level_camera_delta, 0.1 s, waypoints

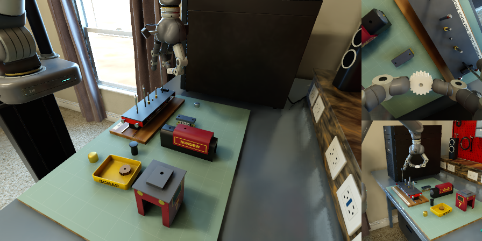R -29 235 679, 1 100 0, -51 1 86, 30, tips 0 -29 158, 30 95 177, 0 25 159, -30 94 176. Base. Camera 456, 1 55 83, 100 -2 0

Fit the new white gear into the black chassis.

R470490520500492501486t500504498i500500500m500493498r500500500 B500500500
